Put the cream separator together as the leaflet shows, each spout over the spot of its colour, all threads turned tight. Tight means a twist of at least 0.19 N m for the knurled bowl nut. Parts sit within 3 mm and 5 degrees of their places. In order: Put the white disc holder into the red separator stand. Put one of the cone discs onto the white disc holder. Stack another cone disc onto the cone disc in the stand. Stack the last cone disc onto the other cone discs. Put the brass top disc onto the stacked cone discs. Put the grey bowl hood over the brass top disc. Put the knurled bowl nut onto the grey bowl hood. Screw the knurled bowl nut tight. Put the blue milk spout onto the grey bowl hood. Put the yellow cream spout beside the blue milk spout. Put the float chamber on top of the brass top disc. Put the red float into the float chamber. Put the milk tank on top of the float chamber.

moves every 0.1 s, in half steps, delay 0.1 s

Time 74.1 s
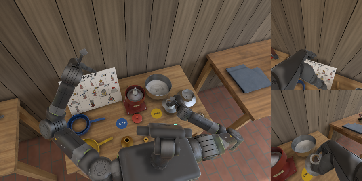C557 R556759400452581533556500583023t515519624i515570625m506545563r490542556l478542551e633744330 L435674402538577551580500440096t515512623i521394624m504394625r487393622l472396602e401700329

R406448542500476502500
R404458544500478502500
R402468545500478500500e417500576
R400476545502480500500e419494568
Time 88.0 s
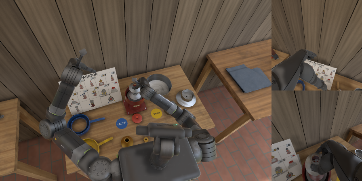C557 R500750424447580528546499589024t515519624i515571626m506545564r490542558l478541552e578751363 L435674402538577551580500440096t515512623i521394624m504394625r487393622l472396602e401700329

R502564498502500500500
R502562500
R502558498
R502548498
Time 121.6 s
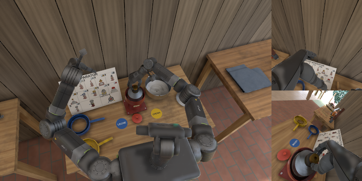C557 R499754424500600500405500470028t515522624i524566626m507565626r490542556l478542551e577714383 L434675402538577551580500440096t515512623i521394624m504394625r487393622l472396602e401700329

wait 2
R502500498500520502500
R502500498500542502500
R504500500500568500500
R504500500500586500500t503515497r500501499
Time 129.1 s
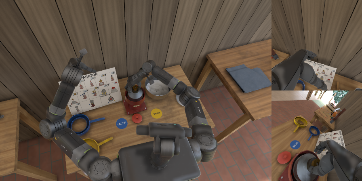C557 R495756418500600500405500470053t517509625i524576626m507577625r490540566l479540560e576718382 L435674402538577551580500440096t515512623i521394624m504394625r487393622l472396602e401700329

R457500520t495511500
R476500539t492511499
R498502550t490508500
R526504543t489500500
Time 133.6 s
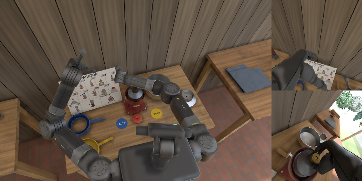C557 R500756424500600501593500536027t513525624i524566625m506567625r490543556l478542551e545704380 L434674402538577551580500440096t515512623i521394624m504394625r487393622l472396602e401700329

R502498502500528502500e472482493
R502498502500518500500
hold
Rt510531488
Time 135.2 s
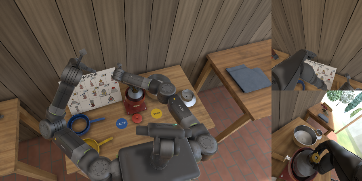C557 R500756424501600501598499522027t513525624i525567625m506567625r490543556l478542551e542703379 L434675402538577551580500440096t515512623i521394624m504394625r487393622l472396602e401700329

R502498502498496502500t500499500i500501500m500501500
R502498500498496502500t500499500i500501500m500501500
R502500500t501499500i500502500m500502500
R502500500500498500500t501499500i500502500m500502500
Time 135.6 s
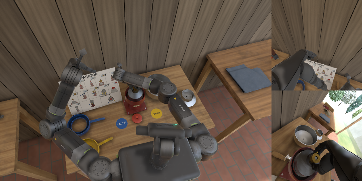C557 R500756424500600500597500525032t512523624i525568625m506569625r490543556l478542551e543702379 L434675402538577551580500440096t515512623i521394624m504394625r487393622l472396602e401700329

Rt501495500i500506500m500506500r500499502l500499501
R502500498500500500500t502493500i500507500m500507500r500498504l501498503
Rt502495500m500504500r500499503l501497504
Rt501499500i499502500r500499506l501499505
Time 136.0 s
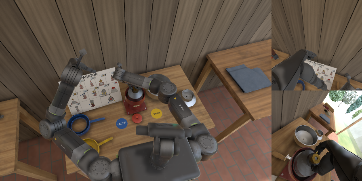C557 R500756424500600500597500525045t514516624i524576625m506576625r490541559l478540554e543702379 L434675402538577551580500440096t515512623i521394624m504394625r487393622l472396602e401700329

R502502498500498500500
R502502498500496500500l500500503
R502500498500494500500r500500502
R502500498500494500500r500500502l500500502
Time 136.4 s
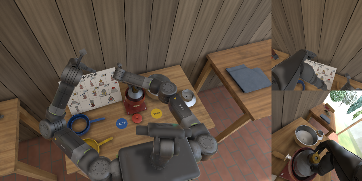C557 R500756424500600500596500527044t515517624i524576625m506576625r490541564l478539558e543702379 L434675402538577551580500440096t515512623i521394624m504394625r487393622l472396602e401700329

R502500498500476500500
R500500498500440500500r500500502e557478519
R502500500500414502500e581464526
R504500498500404500500
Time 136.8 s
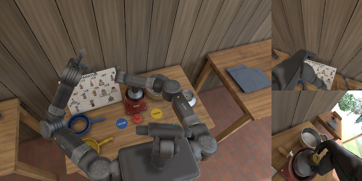C557 R499756424500600500585500553044t515517624i524576625m506576625r490541566l478539560e548701381 L434675402538577551580500440096t515512623i521394624m504394625r487393622l472396602e401700329

R502502496500402500500
R500502496500404500500
R502500498500404502500
R502500498500402502500
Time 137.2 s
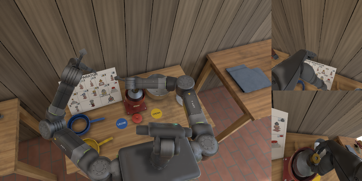C557 R499756424500600500531500595044t515517624i524576625m506576625r490541566l478539560e566696385 L434675402538577551580500440096t515512623i521394624m504394625r487393622l472396602e401700329

R502500498500404500500
R502500496500404500500e576494495
R502500498500426502500
R502500500500462502500
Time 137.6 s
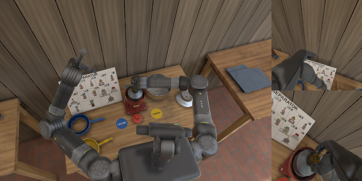C557 R500756424501600500463500593044t515517624i524576625m506576625r490541566l478539560e584695385 L434675402538577551580500440096t515512623i521394624m504394625r487393622l472396602e401700329

R500498500500490502500
hold
hold
R502502498t500503500i500497500m500497500
R502502498500502500500t500505500i500495500m500495500
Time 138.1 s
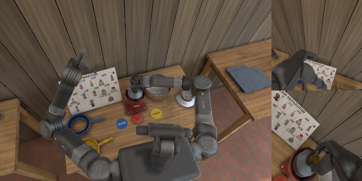C557 R499756424500600500455500589044t515517624i524576625m506576625r490541566l478539560e588695385 L434674402538577551580500440096t515512623i521394624m504394625r487393622l472396602e401700329

Ri500495500
R500500498500502500500t500504500i500495500m500495500
R500500498500504500500t500503500i500495500m500495500
R500500500500506500500t500503500i500495500m500495500
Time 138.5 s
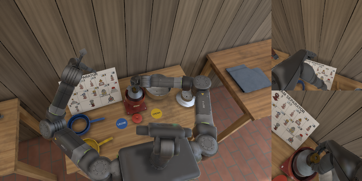C557 R499756424500600500456500590034t515522624i524570625m506571625r490541566l478539560e587695385 L435675402538577551580500440096t515512623i521394624m504394625r487393622l472396602e401700329

R500500498500512500500t501500500i500499500m500499500
R502502498500526500500t502513497i499495498m500495497r500500498l501500499
R502502498500548500500t503526492i499489496m500489495r500500497l501500497
R502500498500568500500t504533488i498484495m500484493e448500504
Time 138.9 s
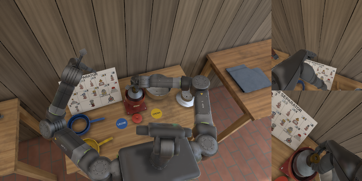C557 R499756424500600500465500594030t515523624i524568625m506569625r490541566l478539559e585695385 L435675402538577551580500440096t515512623i521394624m504394625r487393622l472396602e401700329

R500500500500580500500t505531489r500500497l501500497
R502500502500586500500t508531489i497485495m499482493r500500497e424502501
R504500500500588498500t513531489i497487496l501500498
R504500498500480500500t519531489r500500497l500500498 L504498498
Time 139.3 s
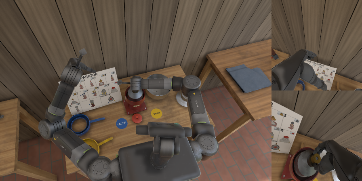C557 R498756424499600500524500597024t502527622i525563624m507569625r490540562l479539556e569697386 L434675402538577551580500440096t515512623i521394624m504394625r487393622l472396602e401700329

Rt523531489l500500498
Rt523532488i497488496r500501497l500500498
Rt516532488i496484495r500501497l500501498
hold
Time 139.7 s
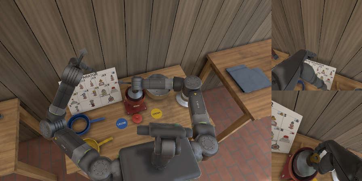C557 R499756424499600500507500600027t510525623i525566625m507568625r490541558l479540553e576697386 L435674402538577551580500440096t515512623i521394624m504394625r487393622l472396602e401700329

R498502498500500500500t511522494i498489497m499489496r500500499
R498502498500498500500t503505499i500497499m500497499r500500501l500499501
R498502496500496500500t500499500i501501500m500501500
R498502496500494500500t501499500i500502500m500501500
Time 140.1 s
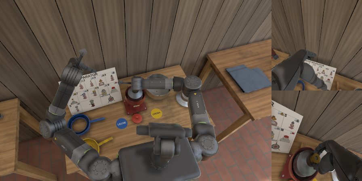C557 R499756424499600500507500600028t509525623i525566625m506568625r490541557l478540552e576697386 L435674402538577551580500440096t515512623i521394624m504394625r487393622l472396602e401700329

R498502496500494500500t501499500i500502500m500502500
R500500498t501498500i500502500m500502500
Rt503493500i500506500m500506500r500500502l501500502
Rt505493501i499507500m500509500r500499504l501499502
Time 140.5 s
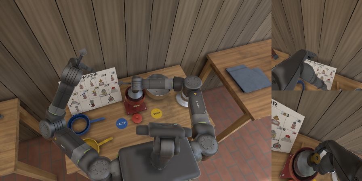C557 R499756424499600500503500600033t509522623i525569625m506571625r490541558l478539553e576697386 L434674402538577551580500440096t515512623i521394624m504394625r487393622l472396602e401700329

Rt504496501m500505500r500499504l500500505
Rt503499501m500501500r500500504
R504486498t502501500m500498500r500501503
R508468498r500500502l501500502
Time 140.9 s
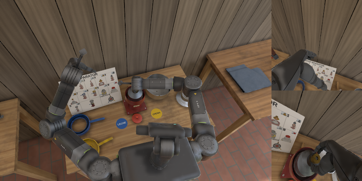C557 R499756424499600500503500600046t513516624i524576625m506578625r490540563l478539557e576697386 L434674402538577551580500440096t515512623i521394624m504394625r487393622l472396602e401700329

R534462500502504506500r500500502e536476498
R566474505501508514500e578482492
R586492508501514522500
R586510506501518528500
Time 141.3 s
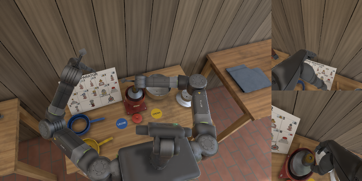C557 R507750425493600501507500600044t515517624i524576625m506576625r490541566l479539559e590693384 L434674402538577551580500440096t515512623i521394624m504394625r487393622l472396602e401700329

R578516502505520532500
R572518503506520534500
R568520503507520532500
R566522503507520532500
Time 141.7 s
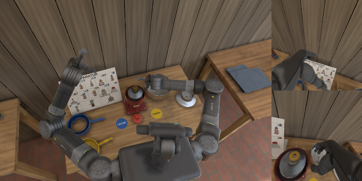C557 R521752426473596505520500598044t515517624i524576625m506576625r490541566l479539559e606698379 L435674402538577551580500440096t515512623i521394624m504394625r487393622l472396602e401700329

R566524501509520532500e574524455
R566524501509520532500
R566524501511520530500
R566524503511520528500
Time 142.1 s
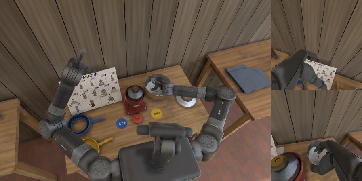C557 R534756427454587516534500594044t515517624i524576625m506576625r490541566l479539559e621704370 L435674402538577551580500440096t515512623i521394624m504394625r487393622l472396602e401700329

R558522501509514522500
R550520502507510516500
R532512501504506510500
hold
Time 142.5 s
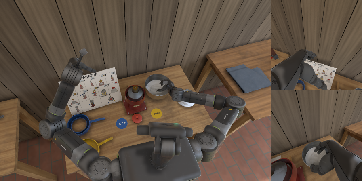C557 R546760428443578528544500590044t515517624i524576625m506576625r490541566l479539559e632708360 L435674402538577551580500440096t515512623i521394624m504394625r487393622l472396602e401700329

R502502500
hold
hold
hold
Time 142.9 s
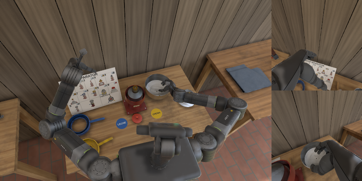C557 R547761428442576529545500589044t515517624i524576625m506576625r490541566l479539559e633708359 L435674402538577551580500440096t515512623i521394624m504394625r487393622l472396602e401700329

hold
hold
R498500500
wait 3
B500498500
R500502498 B501490500
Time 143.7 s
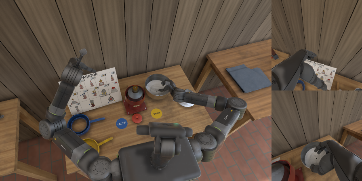C557 R547761428442576529545500589044t515517624i524576625m506576625r490541566l479539559e633708359 L435674402538577551580500440096t515512623i521394624m504394625r487393622l472396602e401700329

B502477501
B503463501
B504453501
B504448500
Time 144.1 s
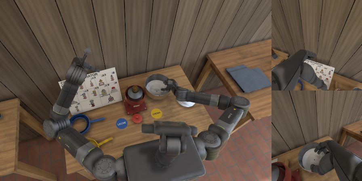C557 R554761431442577529545500590044t515517624i524576625m506576625r490541566l479539559e641708362 L441674404539577551580500440096t515512623i521394624m504394625r487393622l472396602e409700331

B504450500
B503457501
B503468501
B502481500
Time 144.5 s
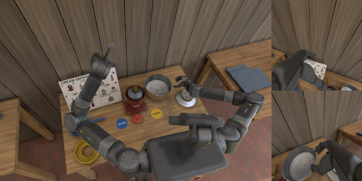C557 R577761438442576529544500590044t515517624i524576625m506576625r490541566l479539559e664708369 L465674412538577551580500440096t515512623i521394624m504394625r487393622l472396602e432700338

hold
hold
hold
hold
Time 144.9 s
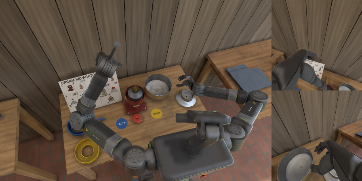C557 R579761439442576529544500590044t515517624i524576625m506576625r490541566l479539559e665708370 L466674412538577551580500440096t515512623i521394624m504394625r487393622l472396602e433700339

R506502500500502500500
hold
hold
hold
